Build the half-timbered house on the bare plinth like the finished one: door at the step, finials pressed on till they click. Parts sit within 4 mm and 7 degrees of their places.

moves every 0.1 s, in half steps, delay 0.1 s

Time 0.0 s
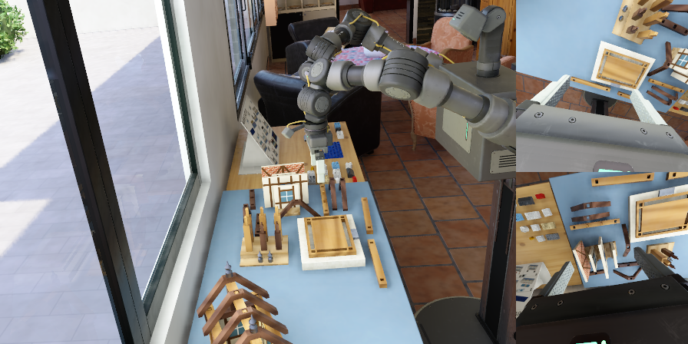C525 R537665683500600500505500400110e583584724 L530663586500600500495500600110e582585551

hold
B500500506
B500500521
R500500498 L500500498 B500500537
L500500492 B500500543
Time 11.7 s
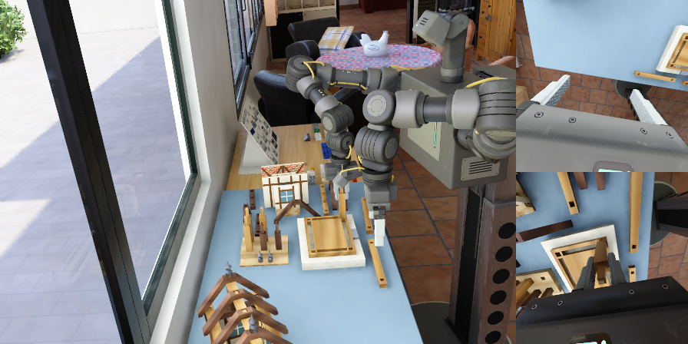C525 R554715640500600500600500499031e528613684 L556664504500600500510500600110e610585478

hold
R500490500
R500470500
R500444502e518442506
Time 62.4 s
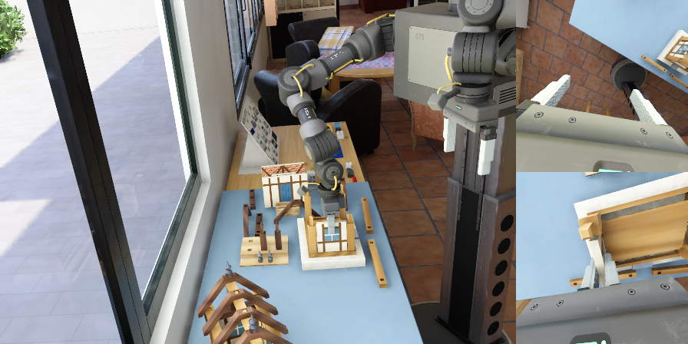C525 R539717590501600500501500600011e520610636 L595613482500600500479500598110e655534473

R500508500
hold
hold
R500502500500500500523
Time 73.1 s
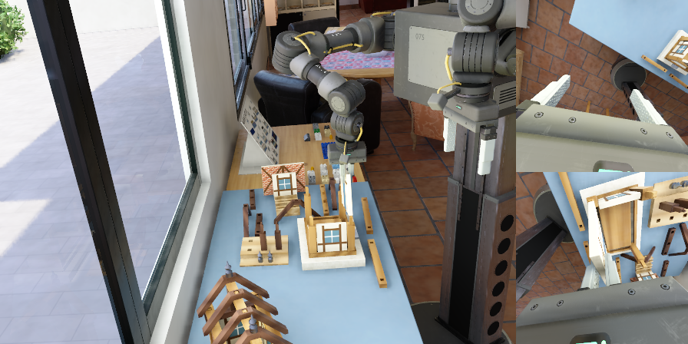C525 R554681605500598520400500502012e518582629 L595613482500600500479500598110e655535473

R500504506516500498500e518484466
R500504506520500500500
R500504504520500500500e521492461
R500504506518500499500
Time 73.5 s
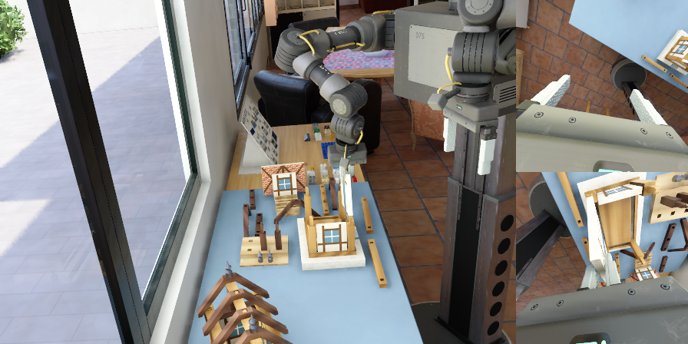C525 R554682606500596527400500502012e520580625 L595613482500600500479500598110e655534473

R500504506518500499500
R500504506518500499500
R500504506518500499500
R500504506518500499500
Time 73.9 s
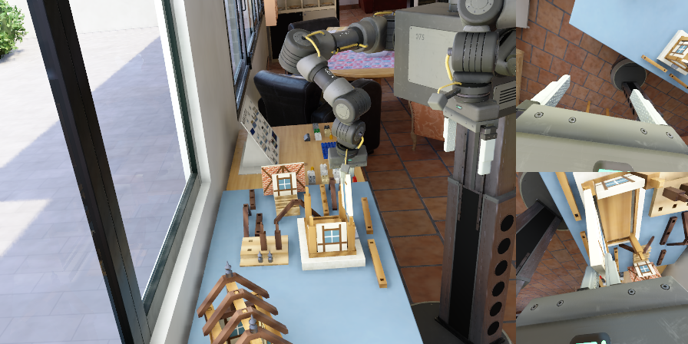C525 R554682606501593537400500501012e524579619 L595613482500600500479500598110e655535473

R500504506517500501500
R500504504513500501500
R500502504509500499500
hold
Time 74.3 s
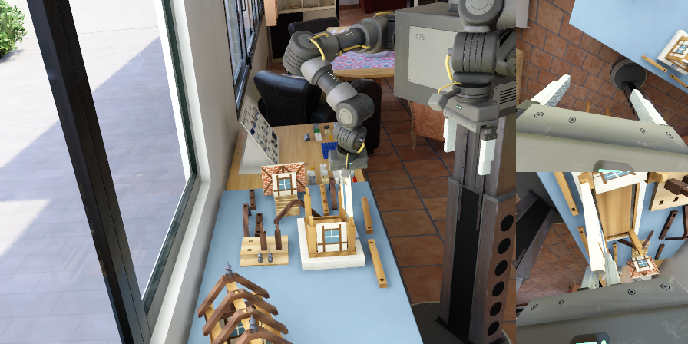C525 R554682607500590543400500501012e526581615 L595613482500600500479500598110e655535473

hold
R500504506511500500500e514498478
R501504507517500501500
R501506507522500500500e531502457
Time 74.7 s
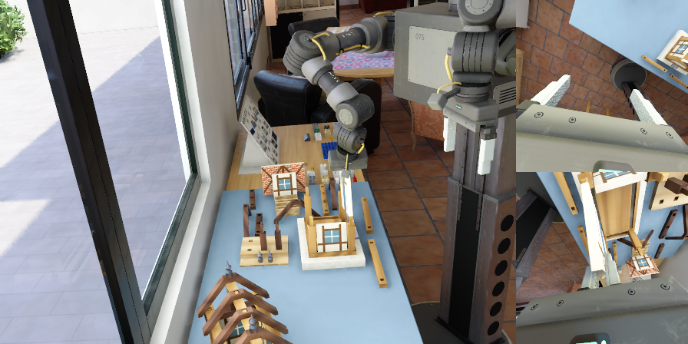C525 R554682607500589545400500501012e527580614 L595613482500600500479500598110e655535473

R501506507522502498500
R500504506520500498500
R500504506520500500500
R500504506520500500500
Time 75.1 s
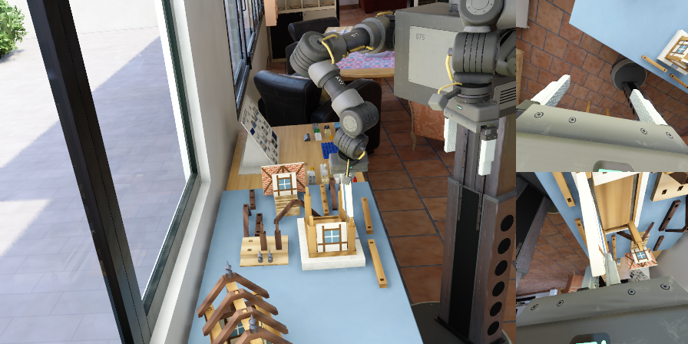C525 R554682607501584555400500501012e532580608 L595613482500600500479500598110e655535473

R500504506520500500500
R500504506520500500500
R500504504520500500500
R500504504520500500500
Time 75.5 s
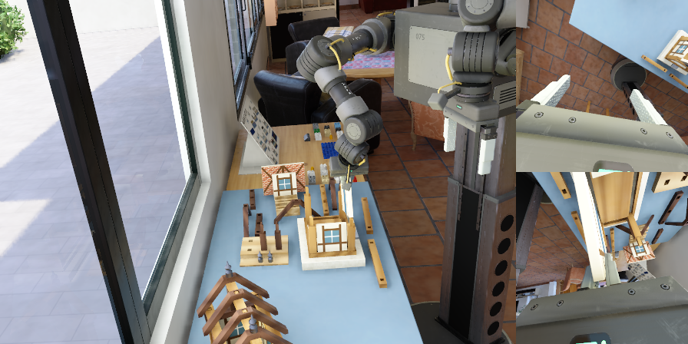C525 R554682608501578563400500501012e536583604 L595613482500600500479500598110e655535473

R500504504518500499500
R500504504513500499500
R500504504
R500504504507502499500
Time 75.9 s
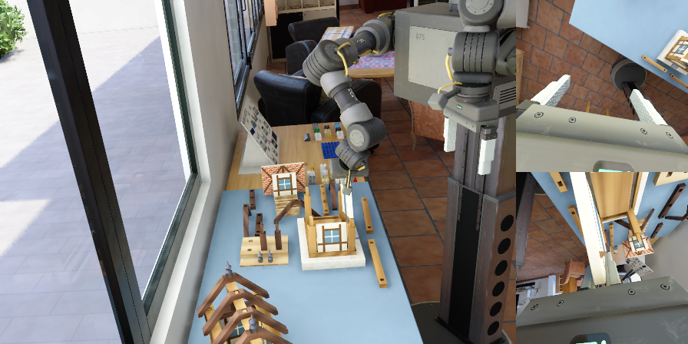C525 R554682608501573568400500501012e540585600 L595613482500600500479500598110e655535473

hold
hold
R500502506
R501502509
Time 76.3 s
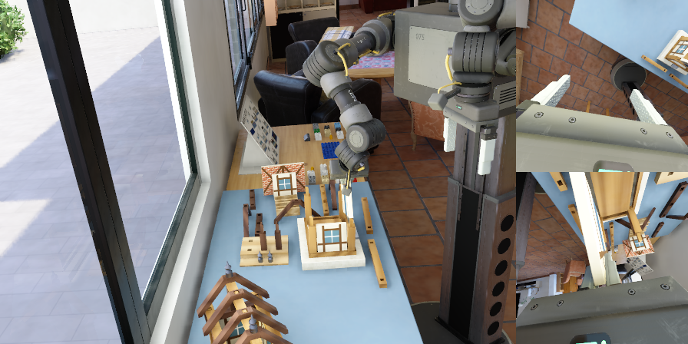C525 R554683608501573568400500502012e540586600 L595613482500600500479500598110e655535473

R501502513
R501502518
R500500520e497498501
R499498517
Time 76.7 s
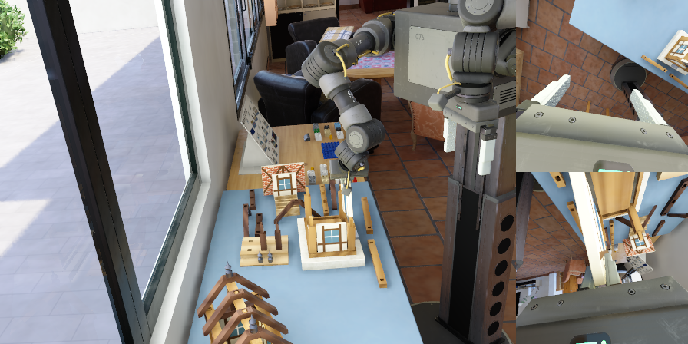C525 R554683611502572570400500502012e540586600 L595613482500600500479500598110e655535473

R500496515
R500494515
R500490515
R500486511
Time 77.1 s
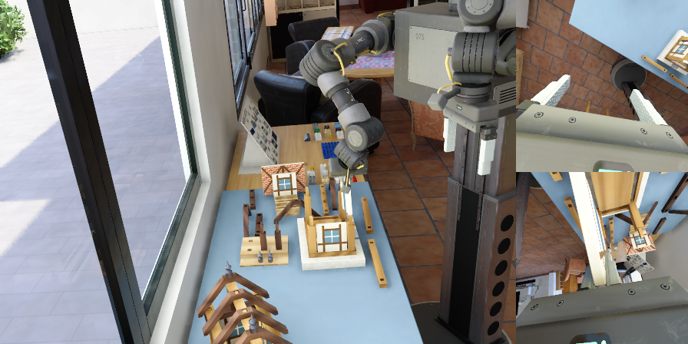C525 R554682614502572570400500502012e538585602 L595613482500600500479500598110e655534473

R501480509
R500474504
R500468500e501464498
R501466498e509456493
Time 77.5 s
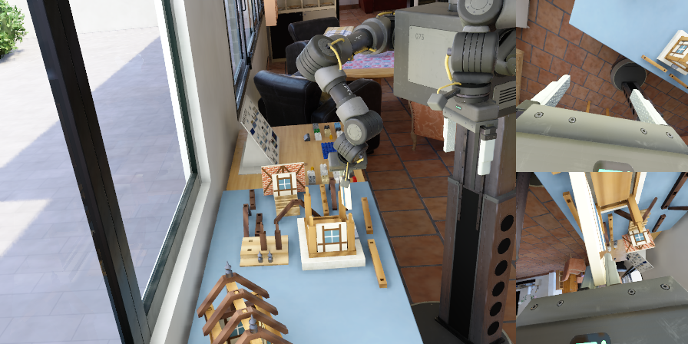C525 R554678615502572570400500502012e536582603 L595613482500600500479500598110e655534473

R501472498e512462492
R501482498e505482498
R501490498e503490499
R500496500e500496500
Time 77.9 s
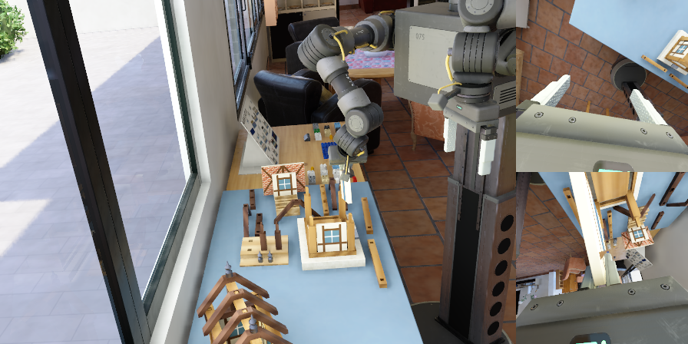C525 R554673615502571570400500502012e538575603 L595613482500600500479500598110e655534473

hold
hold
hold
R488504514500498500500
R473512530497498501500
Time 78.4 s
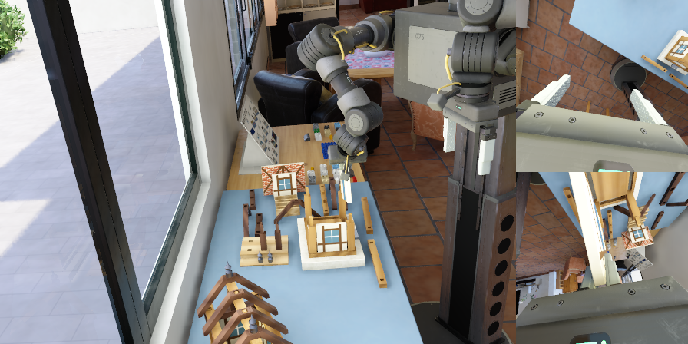C525 R554673615502571570400500502012e538575603 L595613482500600500479500598110e655534473

R466524540
R468534541496500500500
R480552533496500500500
R493564523496500500500
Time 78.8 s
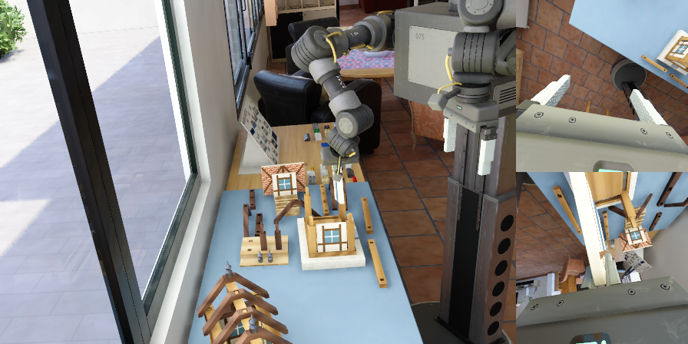C525 R548677621501573569400500501012e533577608 L595613482500600500479500598110e655534473

R502572512
R500570504
R500560500e507556499
R500544500e502548505
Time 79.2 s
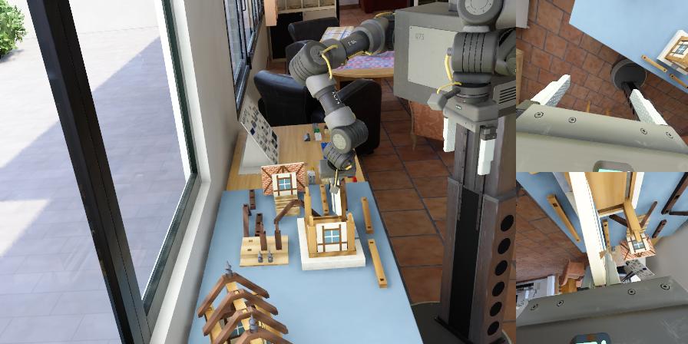C525 R547691625501574567400500501012e532588609 L595613482500600500479500598110e655534473

R499528497e500538506
R499518491497500501500e502522501
R501514483496500500500e506508496
R503516473491500501500
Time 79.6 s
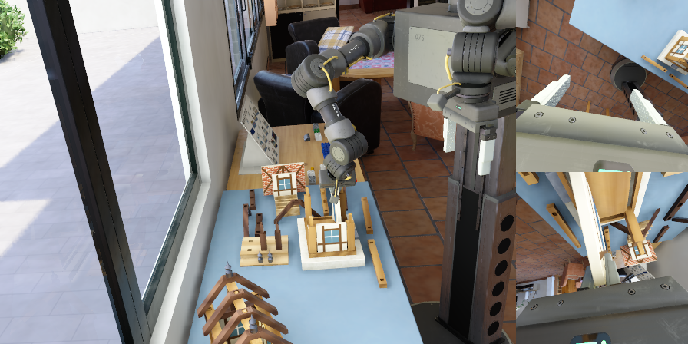C525 R547698624501574568400500501012e532596609 L595613482500600500479500598110e655535473

R501522466487500501500
R500524463486500498500
R499526461486500498500
R499528461486500498500e502520501
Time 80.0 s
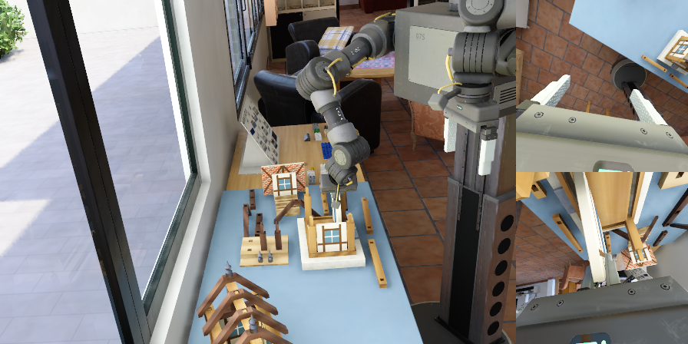C525 R547701619500576565400499501012e535598607 L595613482500600500479500598110e655534473

R500528463487500501500e500528506
R499528465487500499500
R500526468487500499500
R500524474487500499500
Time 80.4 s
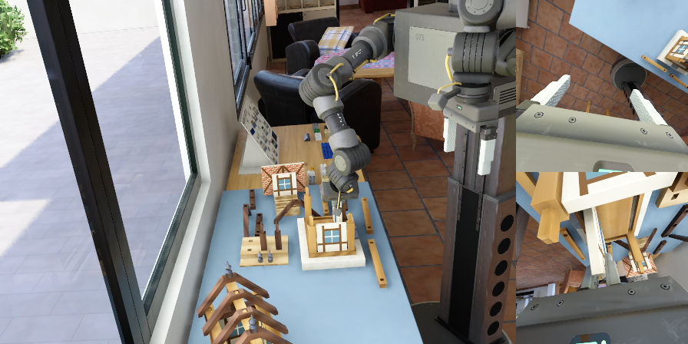C525 R547706612500579561400500501012e537603606 L595613482500600500479500598110e655535473

R500520480
R500516485
R501510492494500500500
hold
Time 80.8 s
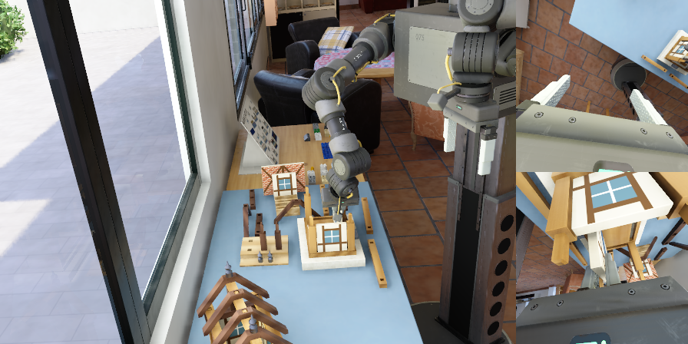C525 R547709608501581559400500501012e539605605 L595613482500600500479500598110e655535473

hold
hold
R501504498496502500516
hold
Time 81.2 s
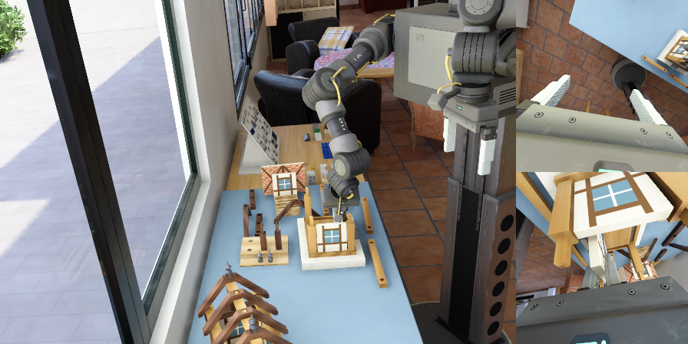C525 R547710607500582558400500501012e539605605 L595613482500600500479500598110e655535473

hold
R497498501498500499500
R497500501496500500500
R500502500487500499500
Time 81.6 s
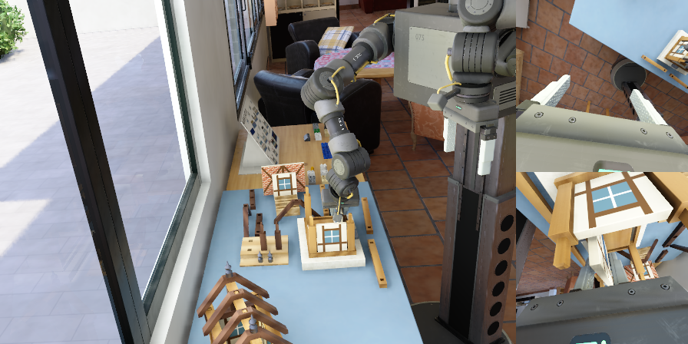C525 R547710607501583556400500502028e538605606 L595613482500600500479500598110e655535473

R501502498478500500500
R500502496471500501500e449490559
R500504496467500501500
R500504496465500501500e447498575
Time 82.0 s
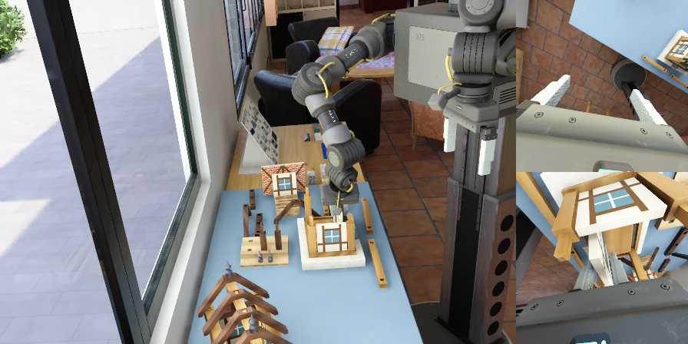C525 R547711606500590543400500502028e531603613 L595613482500600501479499598110e655535473

R500504494463500500500e451508581
R500502494465500501500
R500502496465500501500
R500502494468500500500
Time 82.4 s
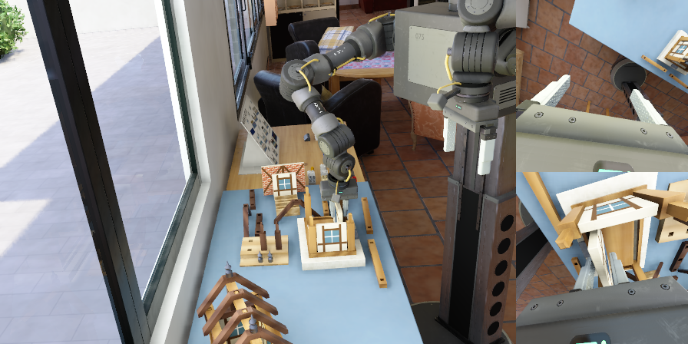C525 R547711605500598519400500501028e521604628 L595613482500600500479500598110e655534473

R500500496474500500500
R501500498480500500500
R501500498487500499500
hold
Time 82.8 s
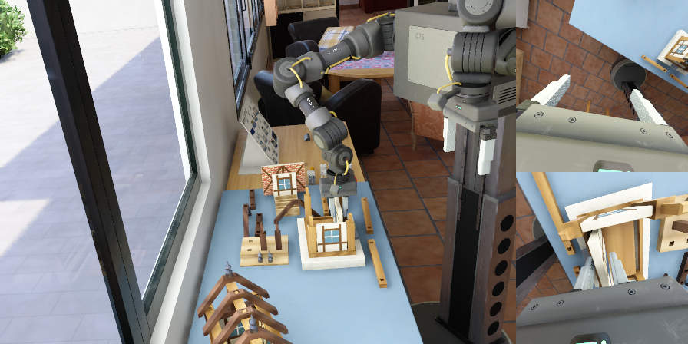C525 R547712605500600502400500501028e516604639 L595613482500600500479500598110e655534473

hold
hold
R501500503500500500472
hold
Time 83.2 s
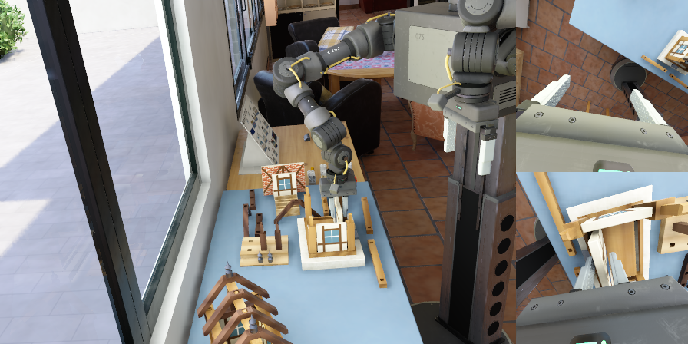C525 R547712604500600501400500501028e516604641 L595613482500600500479500598110e655534473

hold
R500500500
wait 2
R500498500
R500494500
R502492501
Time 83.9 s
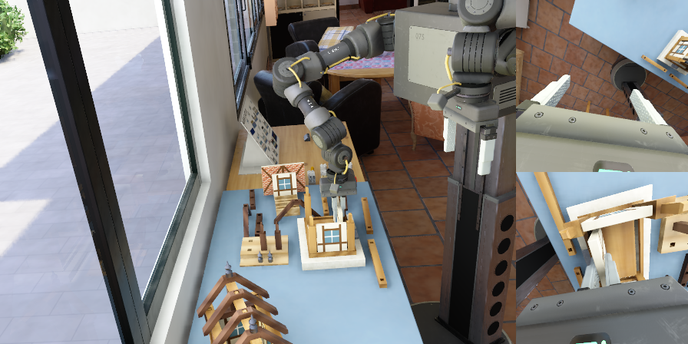C525 R547711605500600501400500501012e516604641 L595613482500600500479500598110e655534473

R506492502
R507494503499500502500
hold
hold
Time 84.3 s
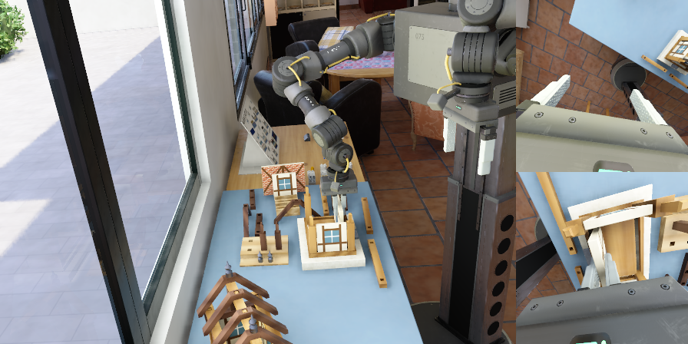C525 R548710605500600500400500501012e515603641 L595613482500600500479500598110e655534473

hold
R506500500503500499500
R513500501
R520500500
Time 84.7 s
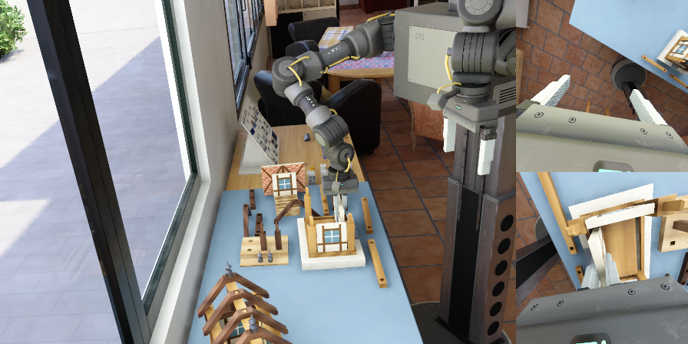C525 R549710605500600501400500501012e516603641 L595613482500600500479500598110e655534473

R522498500
R522498500
R517500501
R511500500
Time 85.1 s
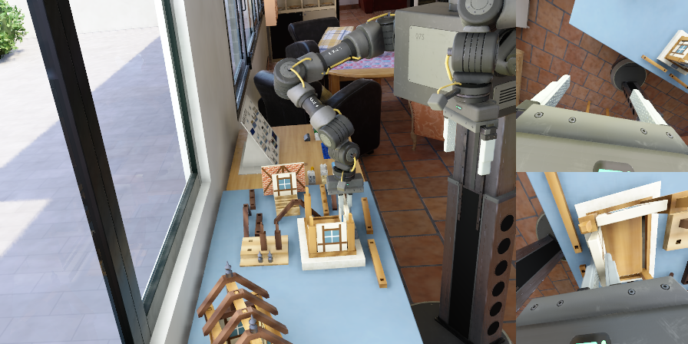C525 R553710605500600501400500501012e517604639 L595613482500600500479500598110e655534473

R506500500
hold
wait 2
R498500499500502500500
R498502499
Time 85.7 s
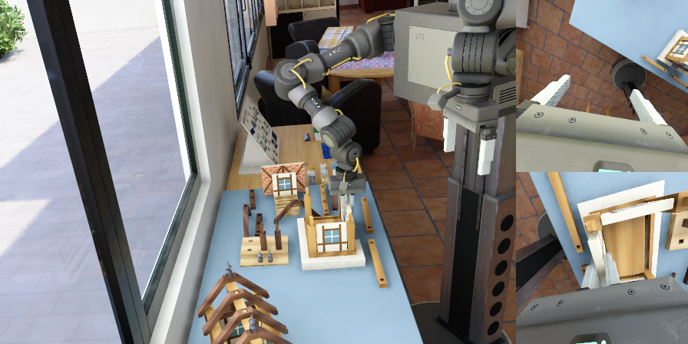C525 R554710605500600501400500501012e517605638 L595613482500600500479500598110e655534473

R499506502
R499510502
R500508500
R500504500
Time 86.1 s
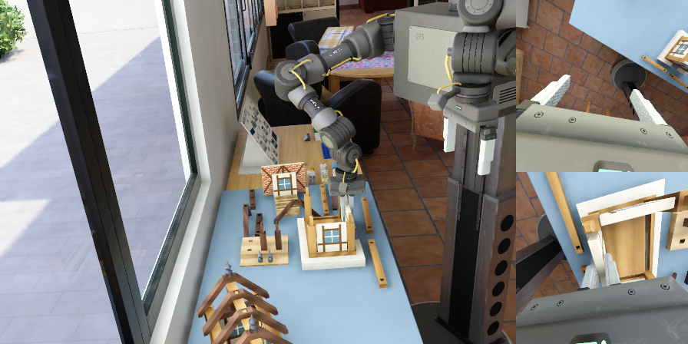C525 R554712605500600501400500502012e517606639 L595613482500600500479500598110e655534473

hold
hold
hold
R500504500
R500510500
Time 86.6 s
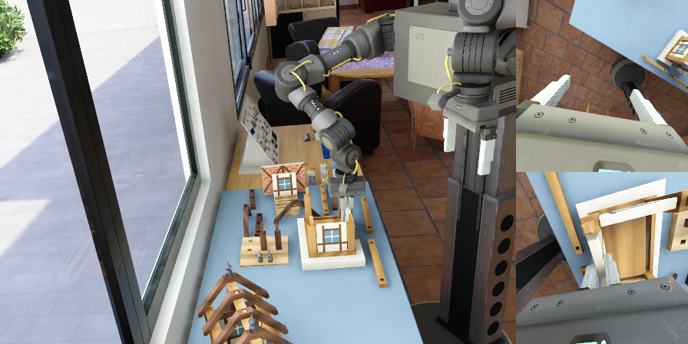C525 R554712605500600501400500502012e517606638 L595613482500600500479500598110e655534473

R502514501
R502512501
R500508500
R500504500
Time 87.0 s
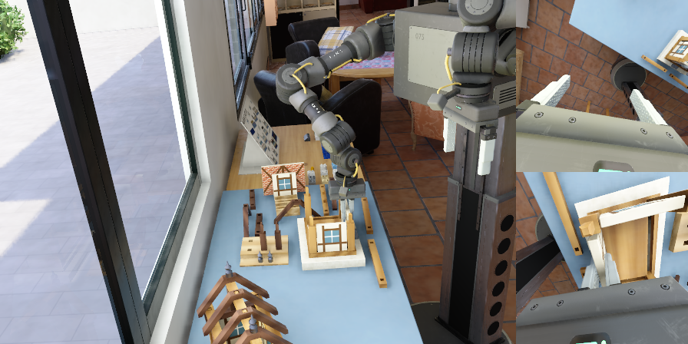C525 R554715605500600501400500502012e518608639 L595613482500600500479500598110e655534473

hold
hold
hold
R500504500500500500523
hold
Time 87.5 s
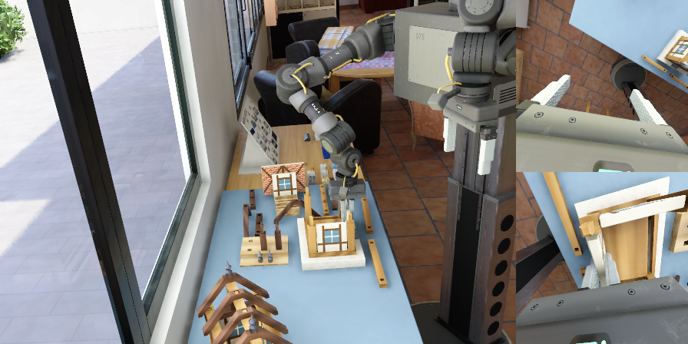C525 R554715605500600501400500502012e518609639 L595613482500600500479500598110e655534473

hold
hold
R500498500
hold
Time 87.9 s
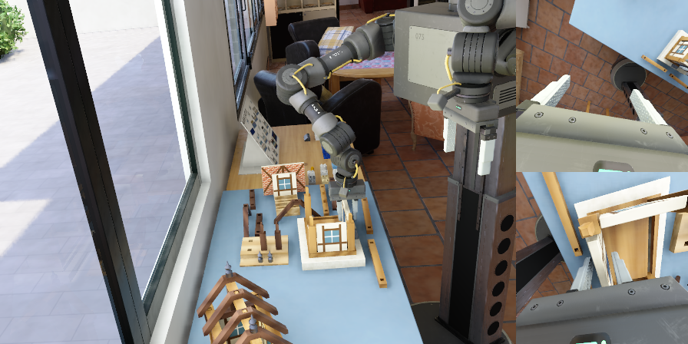C525 R554716605500600501400500502035e518609639 L595613482500600500479500598110e655534473

R500486500
R500466500
R497440503
R494418508500502500500
